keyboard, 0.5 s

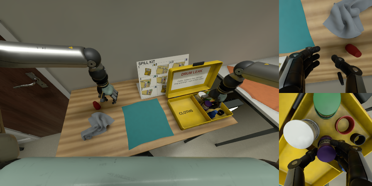R 496 584 356, 1 100 1, 86 -1 -51, 41, tips 0 -28 145, 23 21 145, 0 31 147, -23 24 146. L -198 519 348, 0 100 0, -100 0 0, 31, tips 0 25 145, 23 -23 146, 0 -24 147, -23 -23 146. Base. Head 0 52. Camera 650, 0 79 61, 100 0 0

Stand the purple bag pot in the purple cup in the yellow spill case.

R> x14 thumb 0 -9 2 middle 0 12 3 ring 0 3 1 L> a10 r1 w18 q3 x1
